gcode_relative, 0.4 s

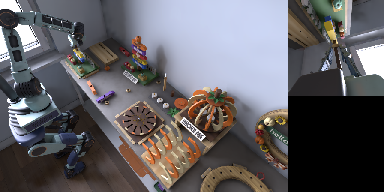R 432 255 193, -1 63 -78, -100 -1 1, 28. Base. Camera 95 -972 1053, 39 49 -78, 77 -63 -1

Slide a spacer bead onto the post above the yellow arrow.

G91 G1 X0.2 Y0.1 Z-21.3 A0.1 B-0.1 C0.0 S16.3
